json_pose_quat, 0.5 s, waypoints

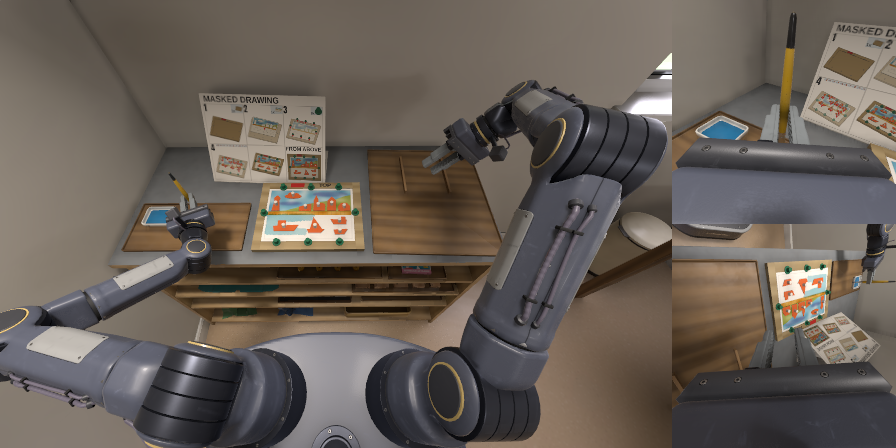R 559 -245 271, -1 64 -77, -1 77 64, 28. L 558 443 138, 90 42 -10, 42 -91 2, 11. Base. Head 0 56. Camera 44 1 767, 56 0 -83, 0 -100 0
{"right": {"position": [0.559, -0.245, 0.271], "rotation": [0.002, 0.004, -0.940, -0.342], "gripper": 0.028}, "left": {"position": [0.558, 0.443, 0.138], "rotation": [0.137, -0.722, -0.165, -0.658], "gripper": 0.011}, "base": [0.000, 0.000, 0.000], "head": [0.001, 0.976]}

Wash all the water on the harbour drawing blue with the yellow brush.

{"right": {"position": [0.560, -0.245, 0.271]}, "left": {"position": [0.548, 0.321, 0.138], "rotation": [0.077, -0.732, -0.115, -0.667], "gripper": 0.000}, "head": [0.002, 0.976]}
